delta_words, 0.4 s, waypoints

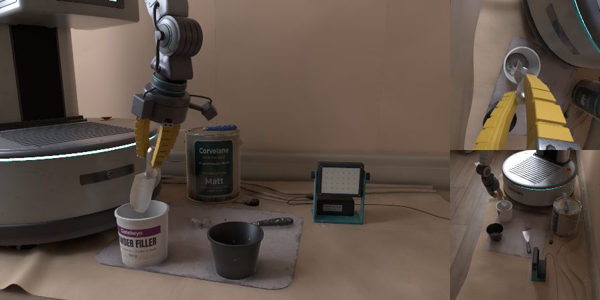R -145 169 709, -27 93 24, -33 -33 88, 21. Camera 402, 0 21 98, 100 1 0

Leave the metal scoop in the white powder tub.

R right 1 down 48 close 19
